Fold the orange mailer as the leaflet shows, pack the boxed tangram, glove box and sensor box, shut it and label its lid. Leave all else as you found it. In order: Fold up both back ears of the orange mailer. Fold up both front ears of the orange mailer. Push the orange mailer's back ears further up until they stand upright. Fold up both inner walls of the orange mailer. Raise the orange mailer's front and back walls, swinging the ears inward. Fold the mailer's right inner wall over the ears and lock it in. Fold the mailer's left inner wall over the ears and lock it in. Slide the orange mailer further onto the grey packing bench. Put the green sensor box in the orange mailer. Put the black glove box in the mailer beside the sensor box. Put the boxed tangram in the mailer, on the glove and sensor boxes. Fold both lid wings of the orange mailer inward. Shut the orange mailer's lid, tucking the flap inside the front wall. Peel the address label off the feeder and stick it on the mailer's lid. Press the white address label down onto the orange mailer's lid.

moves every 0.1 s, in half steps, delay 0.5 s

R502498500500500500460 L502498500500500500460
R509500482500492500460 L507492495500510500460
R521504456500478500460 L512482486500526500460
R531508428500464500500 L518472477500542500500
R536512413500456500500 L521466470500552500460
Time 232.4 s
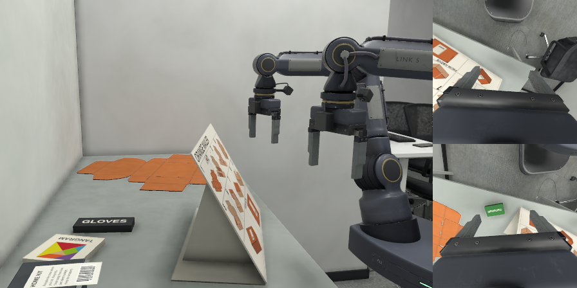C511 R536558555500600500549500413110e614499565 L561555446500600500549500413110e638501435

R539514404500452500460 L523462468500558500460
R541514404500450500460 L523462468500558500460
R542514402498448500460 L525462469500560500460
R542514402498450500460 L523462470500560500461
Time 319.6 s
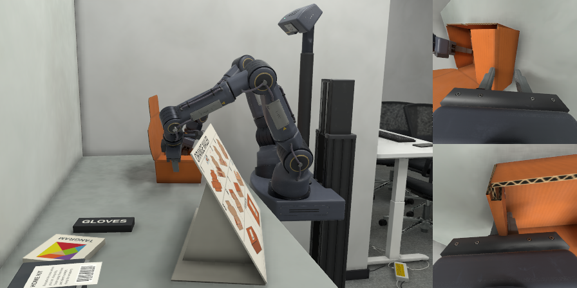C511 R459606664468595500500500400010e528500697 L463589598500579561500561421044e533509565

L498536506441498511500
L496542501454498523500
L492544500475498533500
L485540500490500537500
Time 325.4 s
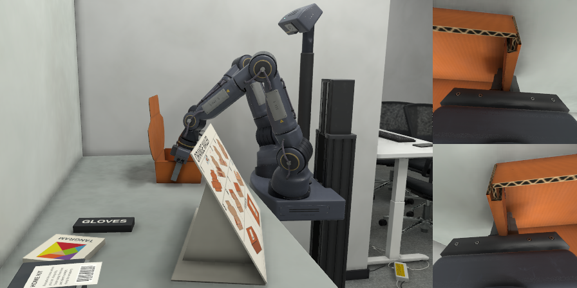C511 R459606663468595500500500400010e528500697 L459605602466594500500500400013e537501586

L502500501
hold
hold
R499510502500500506500 L501504502
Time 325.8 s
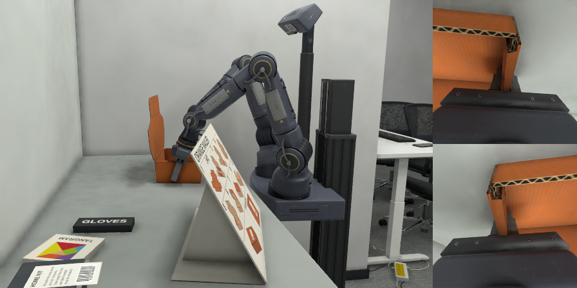C511 R460606663470595500500500400010e528500697 L459605602467594500500500400010e538501586

R499518504501500511500 L501508502501500502500
R501520504
L504508501
hold
hold
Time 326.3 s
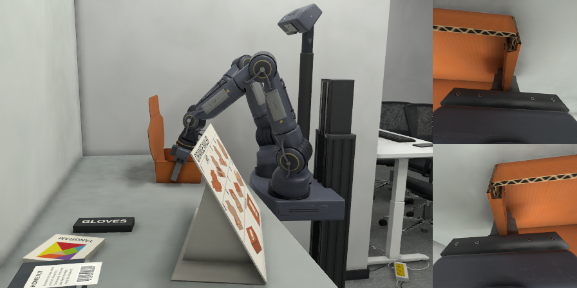C511 R459606663469595500500500400010e528500697 L459605602467594500500500400009e538501586

L504516501
L504524501
L504530501
L504534501
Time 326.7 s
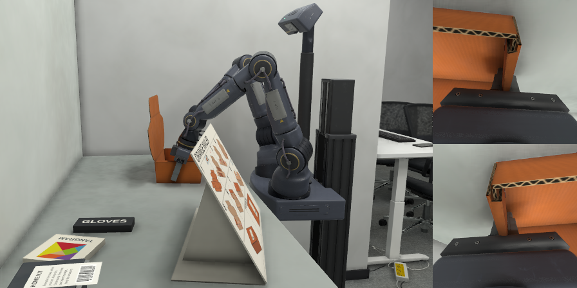C511 R459606663466594500500500400010e528500696 L459605602466594500500500400009e537500586

L504534501
L502536501
L502538501
R501520504500500506530 L502538501499502504530
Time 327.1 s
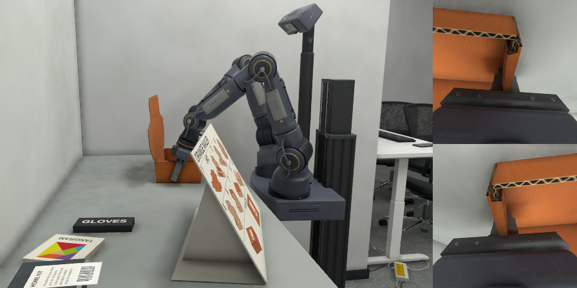C511 R459606663467594500500500400010e528500696 L459606602466594500501500400010e537501586

hold
R501524504
R501528504503500505500 L500532500498502506500
R500532506505500505500 L501530498497502505500
